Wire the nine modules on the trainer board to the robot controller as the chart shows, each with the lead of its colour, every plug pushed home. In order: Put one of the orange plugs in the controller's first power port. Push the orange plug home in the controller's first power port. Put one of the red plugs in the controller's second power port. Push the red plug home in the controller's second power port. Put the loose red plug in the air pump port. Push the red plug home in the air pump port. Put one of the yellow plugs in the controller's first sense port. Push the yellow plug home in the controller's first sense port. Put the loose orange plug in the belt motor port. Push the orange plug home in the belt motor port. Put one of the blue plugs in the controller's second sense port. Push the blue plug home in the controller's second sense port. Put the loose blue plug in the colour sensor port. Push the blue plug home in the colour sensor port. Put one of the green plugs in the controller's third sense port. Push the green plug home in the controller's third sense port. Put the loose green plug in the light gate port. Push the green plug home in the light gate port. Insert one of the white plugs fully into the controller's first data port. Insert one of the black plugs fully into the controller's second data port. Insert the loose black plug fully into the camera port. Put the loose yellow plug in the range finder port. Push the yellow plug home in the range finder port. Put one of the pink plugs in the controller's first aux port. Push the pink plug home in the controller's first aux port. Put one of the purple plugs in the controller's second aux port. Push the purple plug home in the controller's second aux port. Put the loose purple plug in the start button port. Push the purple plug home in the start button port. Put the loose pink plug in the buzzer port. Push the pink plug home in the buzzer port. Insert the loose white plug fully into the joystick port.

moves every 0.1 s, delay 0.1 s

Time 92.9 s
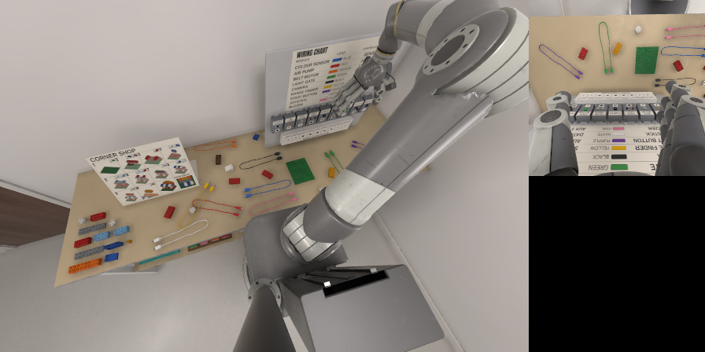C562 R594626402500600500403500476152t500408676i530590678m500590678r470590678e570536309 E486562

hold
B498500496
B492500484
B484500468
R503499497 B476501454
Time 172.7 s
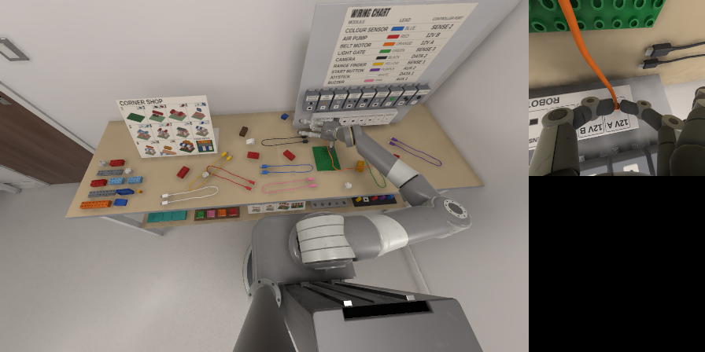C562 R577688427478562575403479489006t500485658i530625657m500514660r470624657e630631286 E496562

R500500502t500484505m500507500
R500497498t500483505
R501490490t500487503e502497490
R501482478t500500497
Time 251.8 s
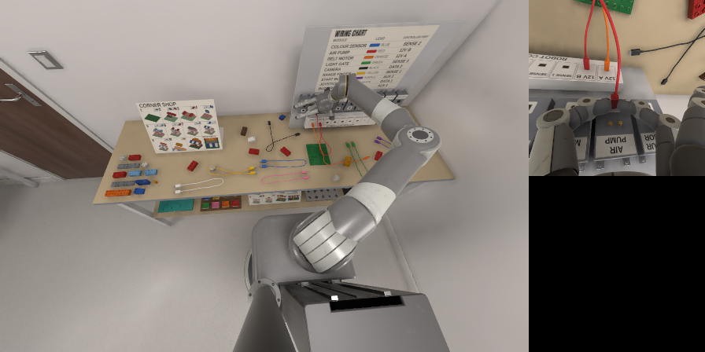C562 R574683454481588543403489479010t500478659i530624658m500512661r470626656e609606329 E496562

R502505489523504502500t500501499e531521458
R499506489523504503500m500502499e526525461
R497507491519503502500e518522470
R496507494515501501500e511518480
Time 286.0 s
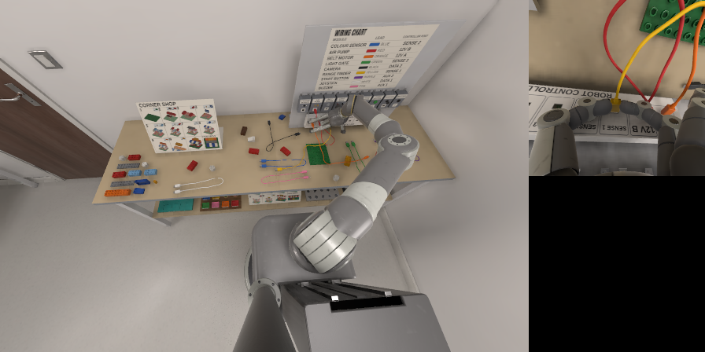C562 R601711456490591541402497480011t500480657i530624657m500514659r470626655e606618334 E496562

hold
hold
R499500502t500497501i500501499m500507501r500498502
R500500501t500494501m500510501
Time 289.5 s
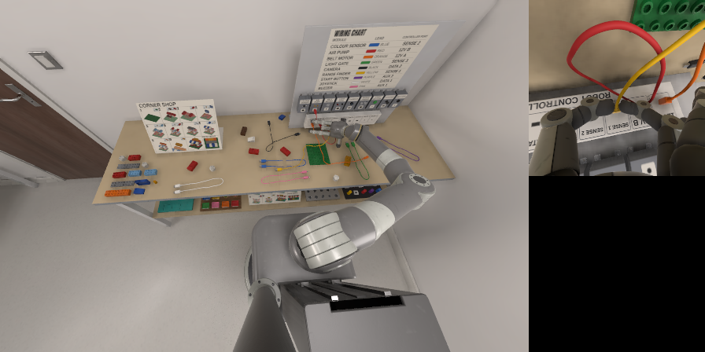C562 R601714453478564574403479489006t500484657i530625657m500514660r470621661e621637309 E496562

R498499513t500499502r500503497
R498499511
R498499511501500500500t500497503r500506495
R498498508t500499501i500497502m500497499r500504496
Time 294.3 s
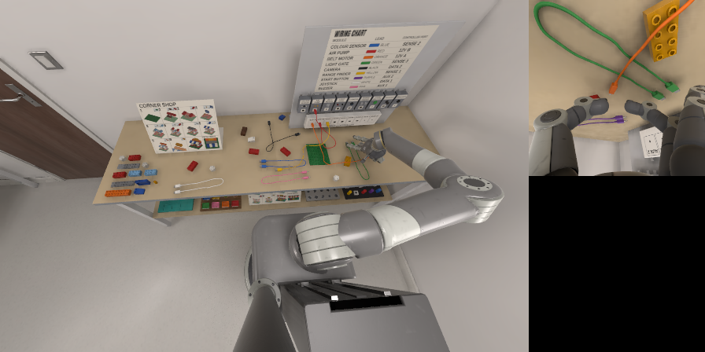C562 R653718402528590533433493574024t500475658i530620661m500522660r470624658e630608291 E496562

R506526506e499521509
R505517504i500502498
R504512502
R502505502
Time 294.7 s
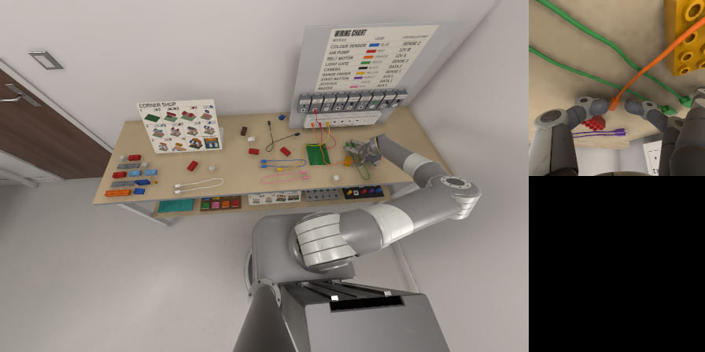C562 R655729404528590533433494574024t500475658i530624657m500522660r470623658e629617296 E496562

R500502501
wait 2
Rt500504501m500495500
hold
Rm500495500
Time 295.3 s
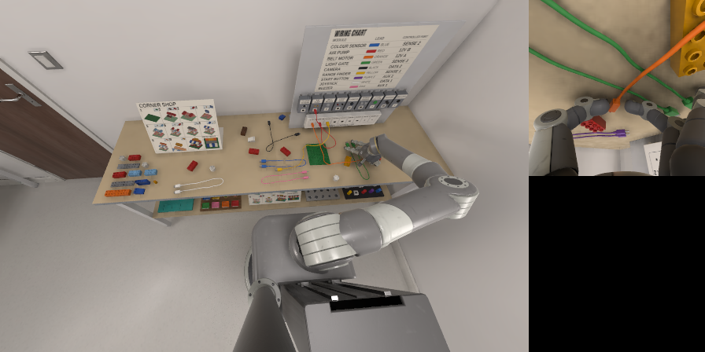C562 R656729405529590533433494574022t500477657i530625657m500521660r470623658e628618297 E496562

R499501501500501500500t500503501m500495500
Rt500503501m500495500
Rm500495500
Rt500501498i500499501m500495497r500501499
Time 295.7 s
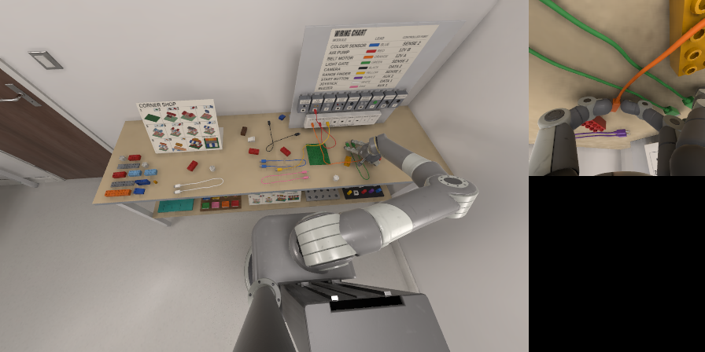C562 R656729405529590533434494574011t500481658i530625657m500515661r470623658e628618297 E496562

Rt500507495i500494505m500486491r500498502
Rt500514491i500493506m500477484r500494505
Rt500515491i500493506m500477485r500491507
Rt500517491i500492506m500476485r500491507
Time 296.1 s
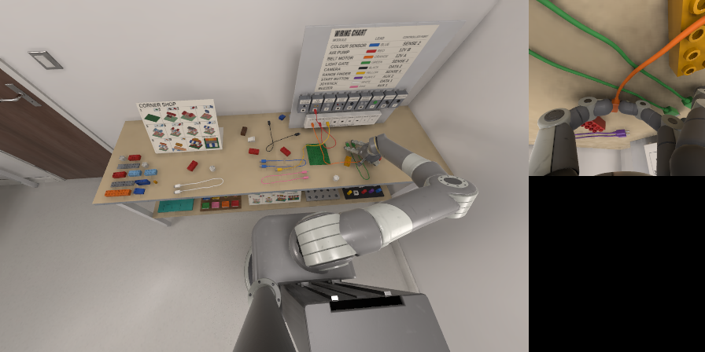C562 R656729405529590533433494574007t500482657i530623658m500512658r470620661e628618297 E496562

Rr500494504
Ri500492506r500498502
R501502499i500492506m500475484
hold
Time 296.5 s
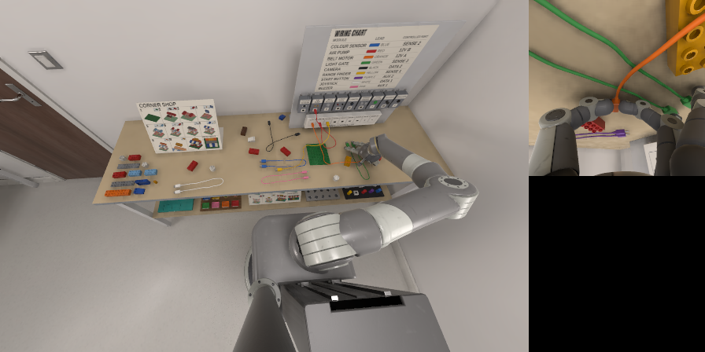C562 R655729405528590534434493574006t500483657i530621660m500512659r470607671e629618296 E496562

Rr500499501
R501500499r500497502
R501498499
R500494499i500492506r500499500
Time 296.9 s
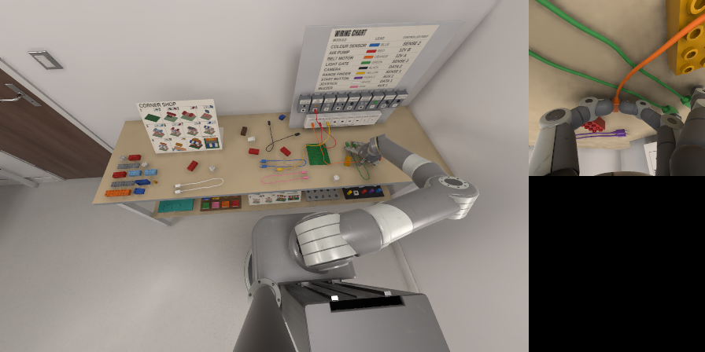C562 R656729405528590534434492574006t500483657i530620661m500512659r470607671e629618296 E496562

R500490499
R500487500i500492505r500498501e502492498
R500484501t500513492i500492505m500479487r500494503e501493495
R500483500t500510495i500492505m500484492r500492504e501491496
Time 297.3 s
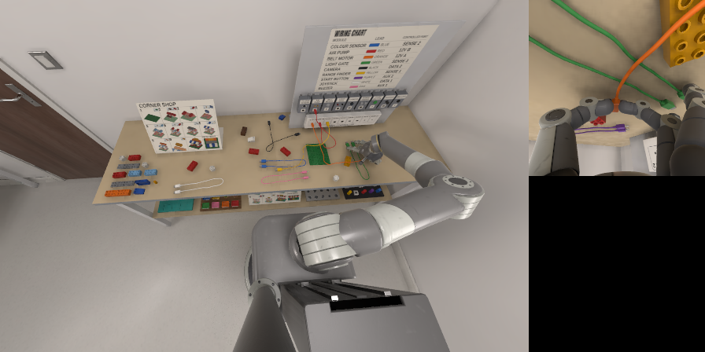C562 R656725405529590534433493574006t500483657i530610667m500512659r470605672e629615295 E496562

R500483500t500507496i500492505m500489494e500487499
R500488500i500492505r500495502e500491499
Ri500491504r500496502
Ri500492504m500488494r500496501
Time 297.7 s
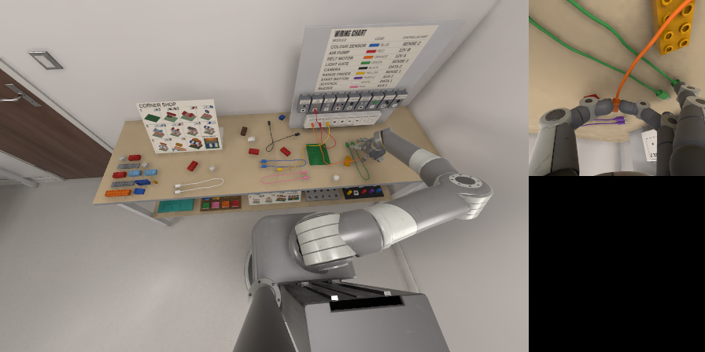C562 R656719405529590533434494574007t500483657i530601673m500513660r470597676e629611294 E496562

R500500500
hold
Ri500515492r500514493
Ri500516491r500516491
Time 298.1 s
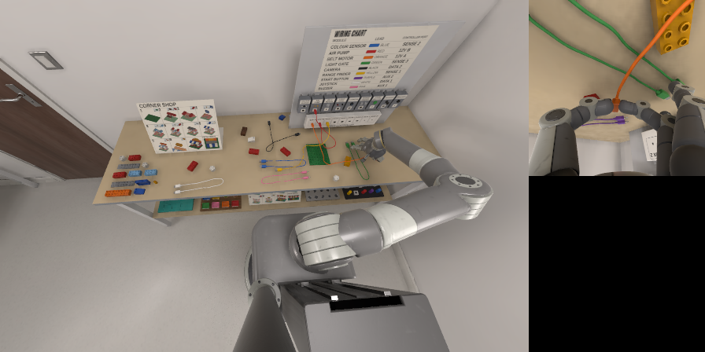C562 R656719405529590533434494574007t500483657i530595676m500513660r470594676e629611294 E496562

Ri500516490r500516491
Ri500515489r500515490
Ri500514490r500513491
Rr500511492
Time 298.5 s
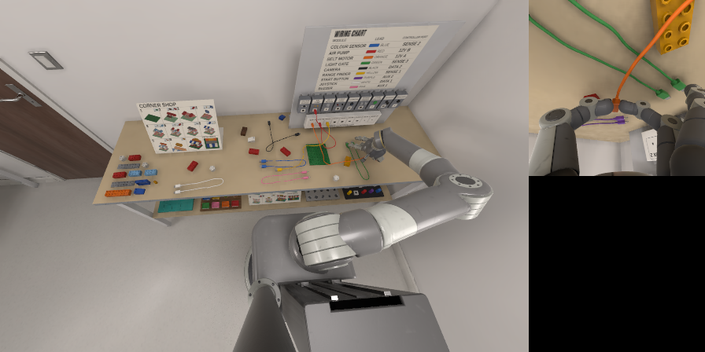C562 R656719405529590533434494574007t500483657i530617663m500513660r470615664e629611294 E496562

Ri500507494r500508494
Rr500506495
hold
hold
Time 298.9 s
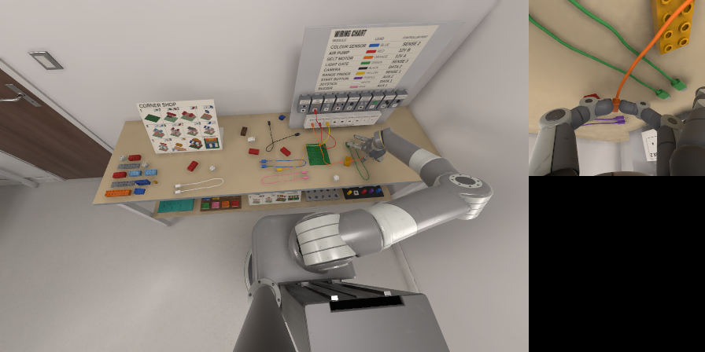C562 R656719405529590533434494574007t500483657i530626656m500513660r470626656e629611294 E496562

R497494502
R494486504
R488475507500499500500
R482465509500498500500
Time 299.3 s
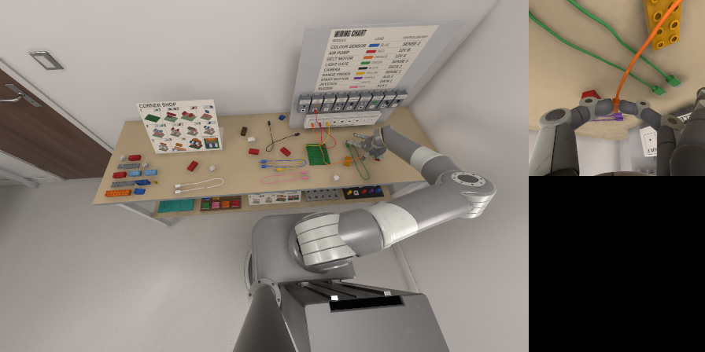C562 R654715406529590533433494574007t500483657i530626655m500513660r470626655e629609295 E496562

R476455513501494501500e497475499
R470450517501490502500e497477496
R466448518501485502500e496476497
R462447520502481503500e496478497
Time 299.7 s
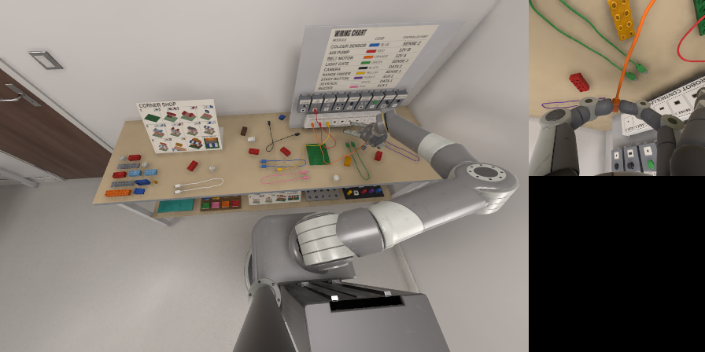C562 R642694412524589538425492566007t500483657i530626655m500513660r470626655e627598294 E496562

R460449522502479503500e496483499
R459454523502477504500e497491503
R456466524501475505500e498502509
R452482526501473505500e498513516
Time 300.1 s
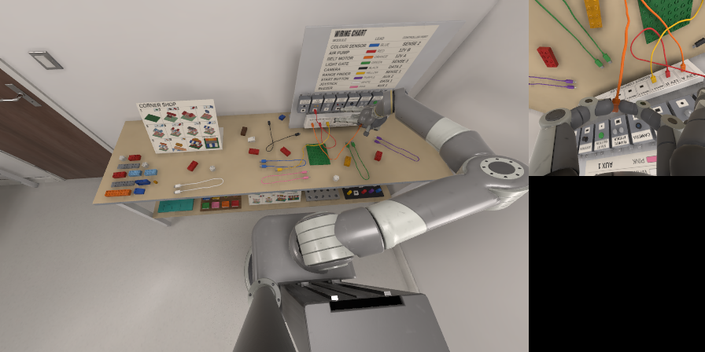C562 R624673422506589545408487538007t500483657i530626655m500513660r470626655e626590294 E496562

R450501528501472505500e497524525
R449514530501472505500e494531532
R455522529501475505500
R464523527500480504500
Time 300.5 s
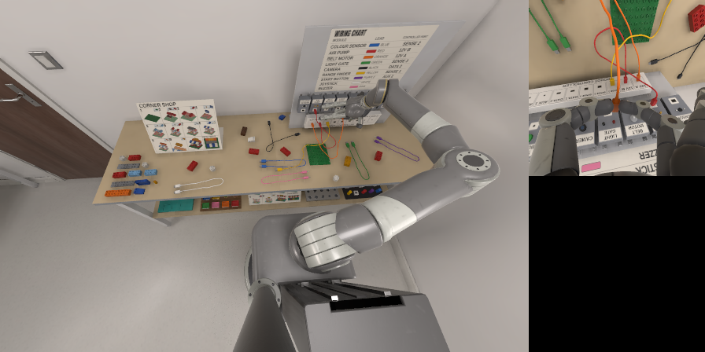C562 R601675434481588543402480497007t500483657i530626655m500513660r470627655e624599305 E496562

R476521525500487503500
R486520523500494501500
R494517520501498500500
R498513516
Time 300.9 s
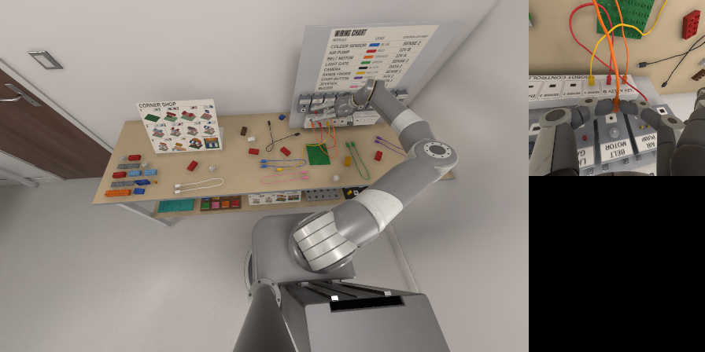C562 R592684445471588538405477480007t500483657i530626655m500513660r470627655e617609319 E496562

R500508511
R500505507
R500502503
hold
